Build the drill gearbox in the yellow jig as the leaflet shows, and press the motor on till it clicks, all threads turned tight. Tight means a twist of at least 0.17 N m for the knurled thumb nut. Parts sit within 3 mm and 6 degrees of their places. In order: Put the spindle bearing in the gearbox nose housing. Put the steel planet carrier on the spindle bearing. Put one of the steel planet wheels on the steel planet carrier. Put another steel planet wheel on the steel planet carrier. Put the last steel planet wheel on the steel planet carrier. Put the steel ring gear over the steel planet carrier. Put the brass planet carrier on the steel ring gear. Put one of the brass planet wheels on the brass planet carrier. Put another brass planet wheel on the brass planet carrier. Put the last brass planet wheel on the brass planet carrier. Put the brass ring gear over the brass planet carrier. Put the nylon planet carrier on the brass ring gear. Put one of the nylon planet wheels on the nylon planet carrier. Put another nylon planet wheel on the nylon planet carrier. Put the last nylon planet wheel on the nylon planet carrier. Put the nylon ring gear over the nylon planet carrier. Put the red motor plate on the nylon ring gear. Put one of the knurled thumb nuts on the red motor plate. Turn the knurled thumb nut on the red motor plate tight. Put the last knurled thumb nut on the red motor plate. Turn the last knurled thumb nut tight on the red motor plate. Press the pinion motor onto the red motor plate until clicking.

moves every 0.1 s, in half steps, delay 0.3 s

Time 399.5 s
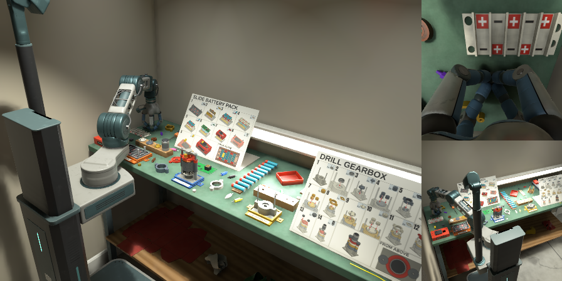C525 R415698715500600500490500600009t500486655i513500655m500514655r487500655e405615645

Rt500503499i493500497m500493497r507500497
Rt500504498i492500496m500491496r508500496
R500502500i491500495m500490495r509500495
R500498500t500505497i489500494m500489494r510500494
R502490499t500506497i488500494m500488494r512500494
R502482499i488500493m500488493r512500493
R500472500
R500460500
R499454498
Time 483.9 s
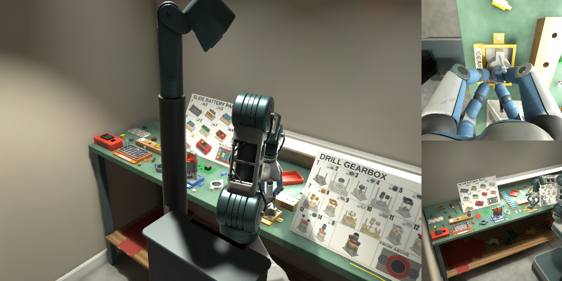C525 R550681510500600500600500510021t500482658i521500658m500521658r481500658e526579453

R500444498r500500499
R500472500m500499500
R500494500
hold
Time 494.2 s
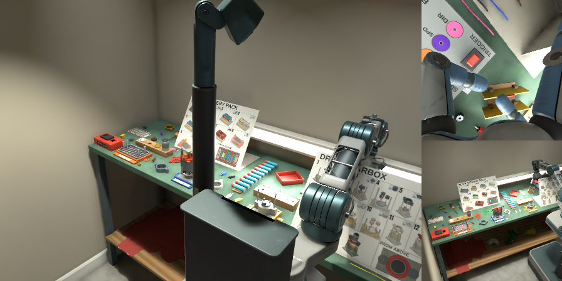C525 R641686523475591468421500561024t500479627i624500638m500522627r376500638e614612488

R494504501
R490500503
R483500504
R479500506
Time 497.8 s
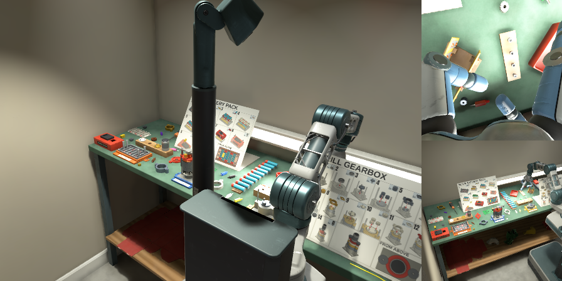C525 R620690553483599505517498599024t500479627i624500638m500522627r376500638e593600494

R500498500
hold
hold
R500506500
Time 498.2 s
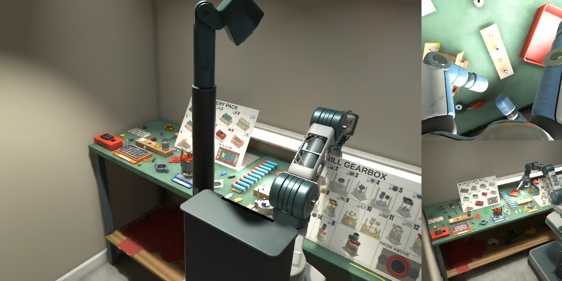C525 R619691558484599505530500596024t500479627i624500638m500522627r376500638e593604498

R500510500
R500516500
R500522500
R500524500
R498522500
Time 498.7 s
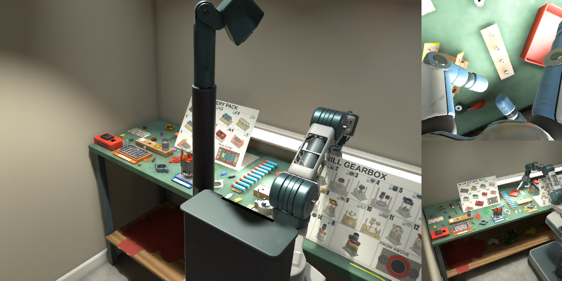C525 R619692558484599505529500596024t500479627i624500638m500522627r376500638e593604498

R498516500
R498512500
R496506502
R489502505
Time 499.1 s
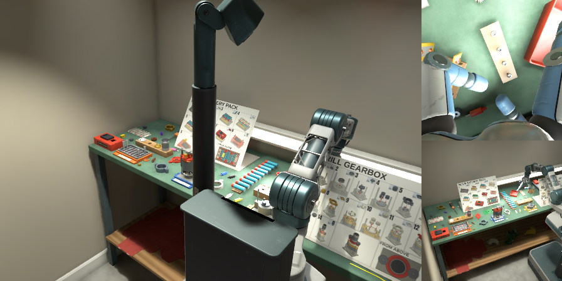C525 R618696558484599505529500596024t500479627i624500638m500522627r376500638e593605499

R483498506
R479500508
R479500508
R477500510
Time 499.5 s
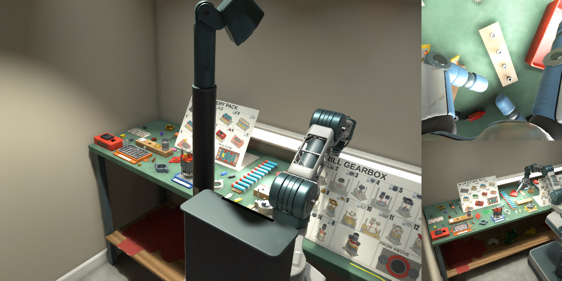C525 R617698558484599505529500596024t500479627i624500638m500522627r376500638e593605499

R477498510
R477500510
R479500510
R479500508
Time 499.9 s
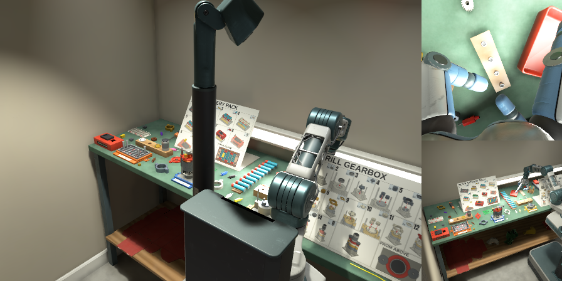C525 R613698560484599505529500596024t500479627i624500638m500522627r376500638e590605500

R487500505
hold
R506494499
R508488497
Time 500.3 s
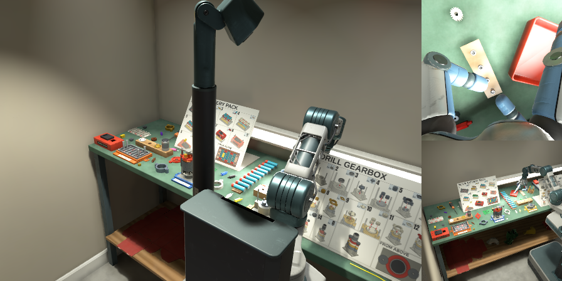C525 R608698562484599505529500596024t500479627i624500638m500522627r376500638e588604501

R506482497
R504478496
R504470498
R504466498
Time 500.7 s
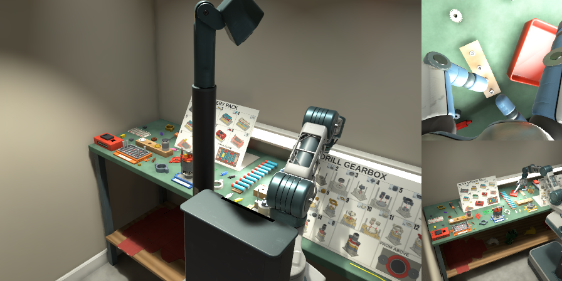C525 R608697562484599505529500596024t500479627i624500638m500522627r376500638e588604501

R502478498
hold
hold
R499508506
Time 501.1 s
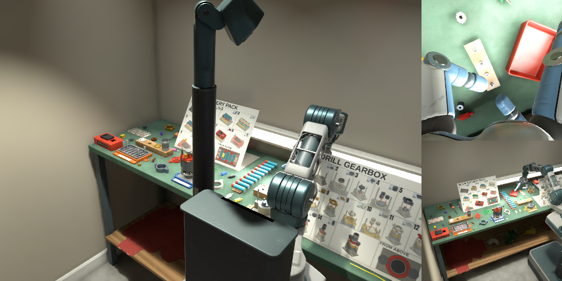C525 R609691561484599505529500596024t500479627i624500638m500522627r376500638e588602499

R497514510500502502500
R497522508
R498524502
R498522500
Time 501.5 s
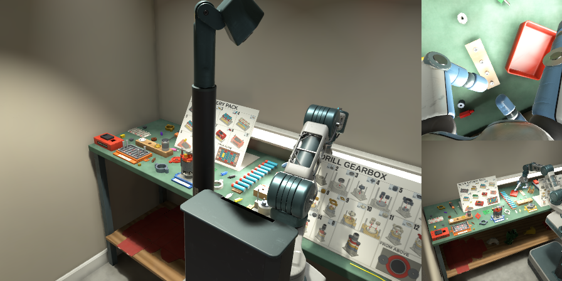C525 R609690562484599505529500596024t500479627i624500638m500522627r376500638e588602499

R500522500
R500518500
R500510502
R494504501
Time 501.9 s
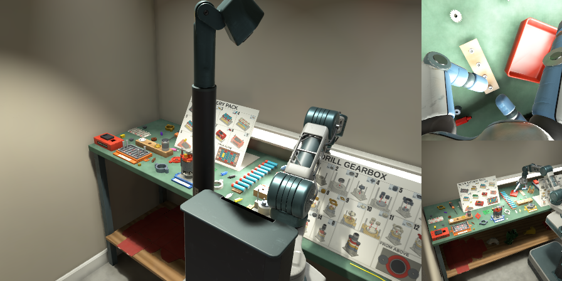C525 R609695563483598505530500595024t500479627i624500638m500522627r376500638e589605501

R488502503
R481500506
R477498508
R473500509
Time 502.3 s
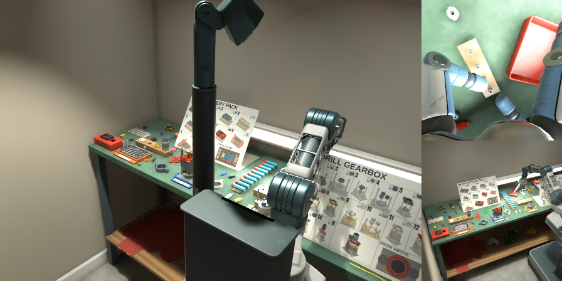C525 R608698563483598505530500595024t500479627i624500638m500522627r376500638e589605502

R473500509
R473500509
R475500508
hold
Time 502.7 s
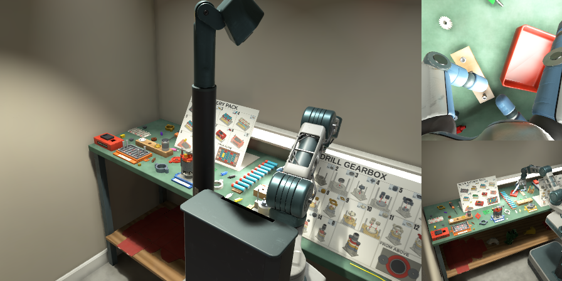C525 R604698564483598505530500595024t500479627i624500638m500522627r376500638e586605502

R496498500
R504494498
R506488497
R506482497
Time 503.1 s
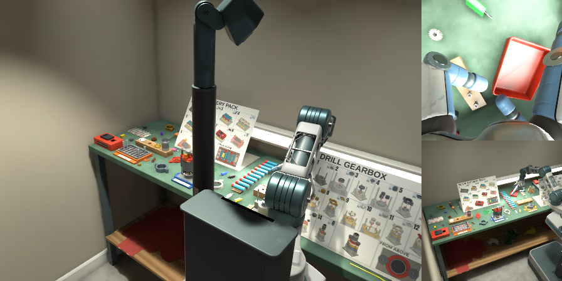C525 R599698566483598505530500595024t500479627i624500638m500522627r376500638e583604503

R506478499
R504470500
R504468498
R502478498
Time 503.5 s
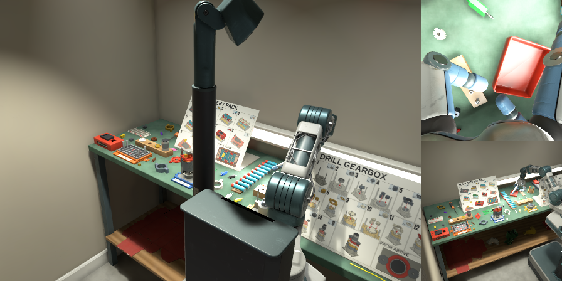C525 R600696565483598505530500595024t500479627i624500638m500522627r376500638e583603503

hold
hold
R500500500
hold
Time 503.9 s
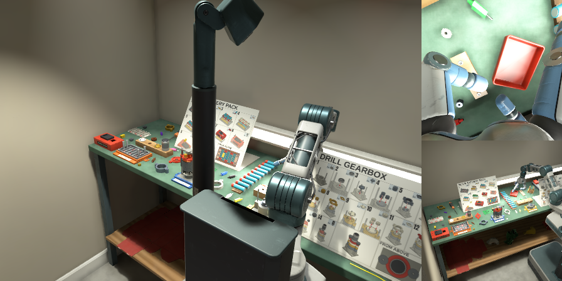C525 R601690565483598505530500595024t500479627i624500638m500522627r376500638e584602501

R500494500500500496500
R500484500499500492500
R498480502495500485500
R498482502494500481500
R498486502494500481500
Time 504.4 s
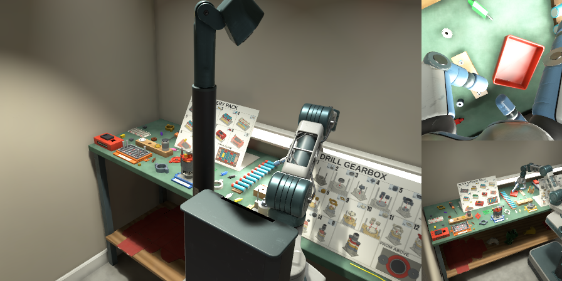C525 R601690565484599505530500595024t500479627i624500638m500522627r376500638e583601501

R498488500494500483500
R500492498495500489500
R498496500
hold
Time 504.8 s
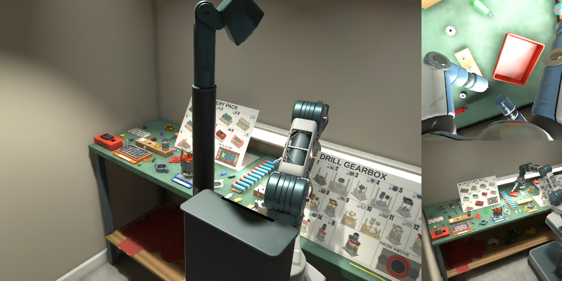C525 R601686565495600502530499595024t500479627i624500638m500522627r376500638e577599501

hold
hold
Rt500497504i499500501m500502504r501500501
Rt500484520i492500507m500515520r508500507
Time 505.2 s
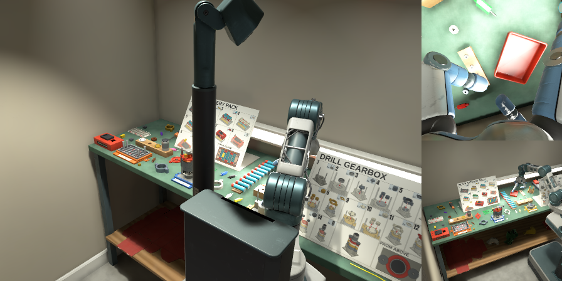C525 R601685565500600500530500595024t500479627i624500638m500522627r376500638e574598502

Rt500462530i486500511m500542532r518500513
Rt500440524i479500514m500558526r519500513
Rt500448510i476500513m500552512r522500512
Rm500531501r516500508
hold
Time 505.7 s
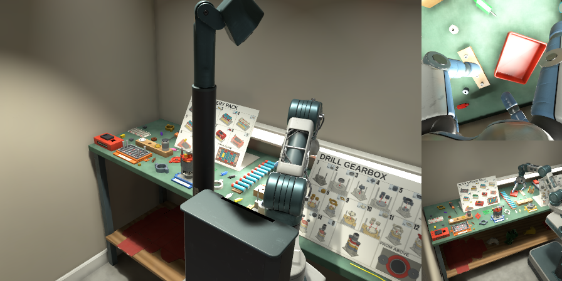C525 R601685565500600500530500595076t500452654i614500646m500547653r387500647e574598502

Rt500495499i496500502m500506499
Rt500496499m500506498r502500501
Rt500511500i487500501m500491499r514500501
R502498498t500512500m500490499
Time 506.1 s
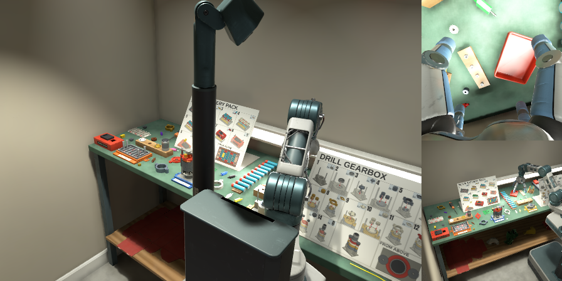C525 R601685565500600500530500595159t500410658i594500657m500587659r405500656e574598502

R504498498t500511500i489500500m500489500r512500500
R506498497t500510499i490500499m500490499r510500499
R508500497t500511500i490500500m500489500r511500500
R510500497t500511500i490500500m500489500r511500500
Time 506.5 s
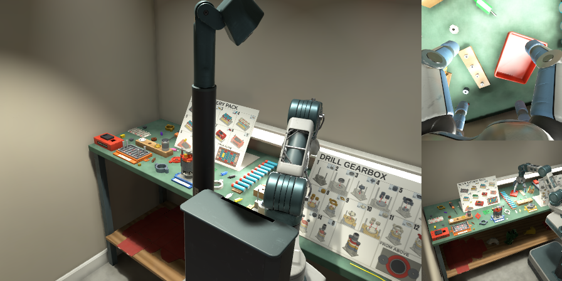C525 R601685565500600500530500595144t500419658i583500658m500581658r417500658e574598502

R510498497t500512500i489500500m500489500r512500500
R511498495500498498500t500511500i490500500m500489500r511500500
R509498495t500511500i490500500m500489500r511500500
R508498497t500512500i489500500m500489500r512500500
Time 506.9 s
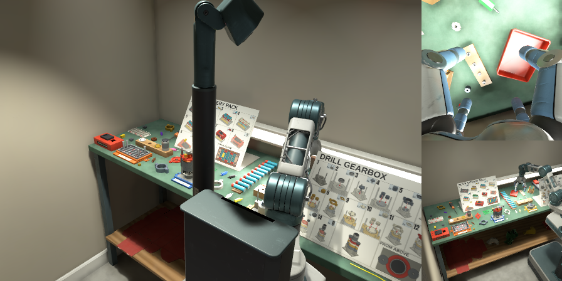C525 R603685565500600500530500595119t500432658i572500658m500569658r430500658e575598502

R510498497t500512500i489500500m500488500r512500500
R511498495t500512500i489500500m500488500r512500500
R511498495t500512500i488500500m500488500r512500500
R511498495t500513500i488500500m500487500r512500500
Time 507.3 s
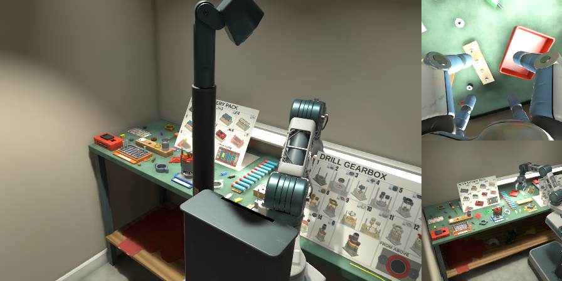C525 R605684564501600500529500596091t500447658i559500658m500556658r443500658e575598501

R510500497t500513500i487500500m500487500r513500500
R510500497t500513500i487500500m500487500r513500500
R510498497500498500500t500513500i486500500m500487500r513500500
R511498495i486500499m500487499r513500499
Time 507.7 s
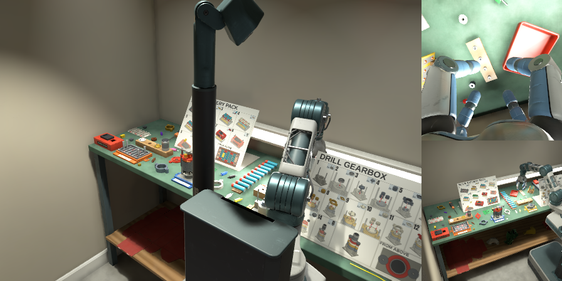C525 R607684563501600500529500596065t500460658i547500658m500544658r456500658e577598501

R511498495t500506499i486500499m500489499r512500499
R511498495t500504500i494500500m500494500r506500500
R510498497t500502500i495500500m500496500r505500500
R510500497t500501500i498500500m500499500r501500500
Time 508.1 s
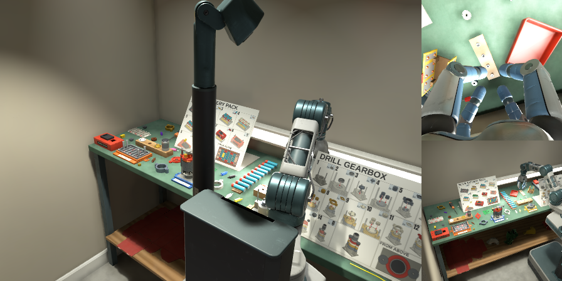C525 R609684562500600500528500596031t500477658i529500658m500526658r473500657e578598500

R510500497t500501499i498500499m500498499r502500499
R511498495i497500500m500499500r501500500
R511498495i498500500
R510498497500498500500t500499500
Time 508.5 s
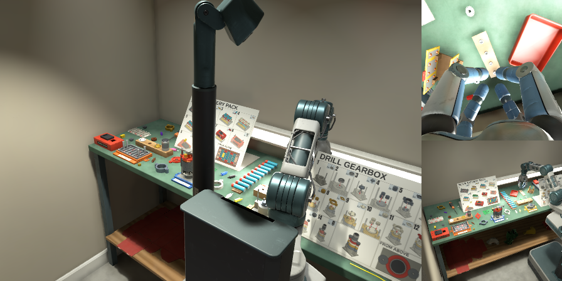C525 R611683562500600500528500596023t500479658i523500658m500521657r478500657e579598500

R508500497
R508500497
R510500497
R510498497
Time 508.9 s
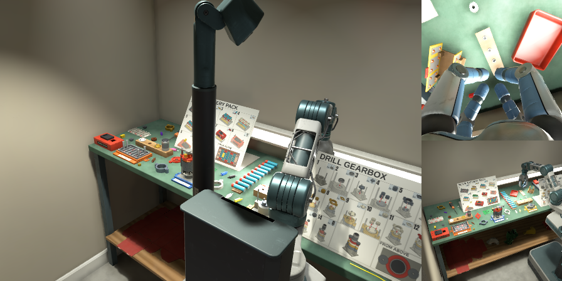C525 R614683561500600500528500596022t500480657i521500657m500521657r479500657e580598499

R510498497
R510498497
R510500497
R510500497
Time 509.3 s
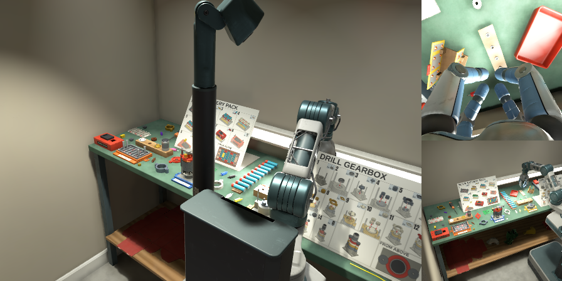C525 R616683560500600500528500596023t500479657i521500657m500521657r479500657e581598499

R510498497
R510498497500498500500
R510500497
R510500497
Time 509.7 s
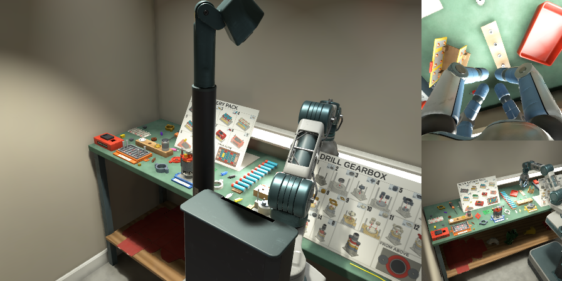C525 R618683559500600500528500596023t500479657i521500657m500521657r479500657e583599499

R510500497
R510500497
R510500497
R510498497
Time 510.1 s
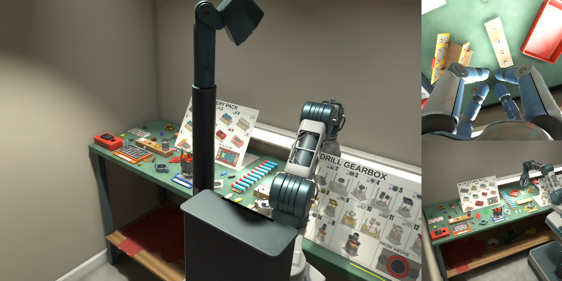C525 R620683559500600500527500596023t500479657i521500657m500521657r479500657e584599499

R510498497
R510500497
R508500497
R508500499
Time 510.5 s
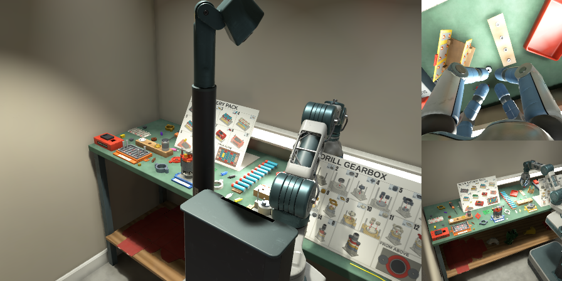C525 R622683558500600500527500596023t500479657i521500657m500521657r479500657e585600499

R506498499
R504500498
hold
hold
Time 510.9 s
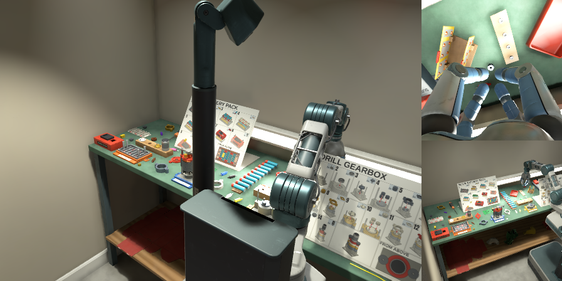C525 R624683558500600500527500596023t500479657i521500657m500521657r479500657e586600498

hold
R500524500500502500500
R500548500500506500500
R500562500500506500500
R500558500500506500500
